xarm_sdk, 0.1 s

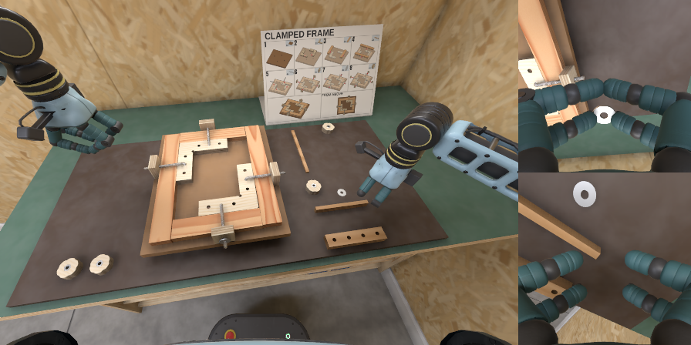R 427 -293 58, 0 -1 -100, 71 -71 0, 33, tips 19 -25 110, 19 24 110, -19 25 110, -19 -25 110. L 451 346 196, 0 0 -100, 0 100 0, 0, tips 19 6 109, 19 -8 109, -19 -15 110, -19 14 110. Base. Head 0 52. Camera 129 1 528, 61 0 -79, 0 -100 0
right.set_servo_cartesian([426.6, -292.6, 57.7, 179.9, 0.3, 45.2])
right.set_gripper_position(253)
right.move_thumb(18.9, -25.0, 109.5)
right.move_index(18.6, 24.4, 109.7)
right.move_middle(-18.6, 25.1, 109.5)
right.move_ring(-18.6, -25.0, 109.9)
left.set_servo_cartesian([451.4, 345.8, 196.0, -179.8, -0.1, -179.8])
left.set_gripper_position(0)
left.move_thumb(18.6, 5.5, 108.5)
left.move_index(18.6, -7.7, 108.6)
left.move_middle(-18.6, -14.9, 109.9)
left.move_ring(-18.6, 14.1, 109.5)
base.move(0.0, 0.0, 0.0)
head.move(0.0, 52.0)

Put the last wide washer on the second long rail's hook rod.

right.set_servo_cartesian([426.4, -293.0, 57.7, 179.9, 0.2, 45.1])
right.move_thumb(18.9, -24.7, 109.2)
right.move_index(18.6, 24.3, 109.8)
right.move_middle(-18.6, 24.3, 109.7)
right.move_ring(-18.6, -24.7, 109.7)
left.set_servo_cartesian([451.2, 345.3, 196.2, -179.9, -0.1, -179.8])
left.move_thumb(18.6, 4.3, 108.1)
left.move_index(18.6, -5.7, 108.1)
left.move_middle(-18.6, -11.0, 108.0)
left.move_ring(-18.6, 10.2, 108.1)
base.move(2.2, 4.2, 4.0)
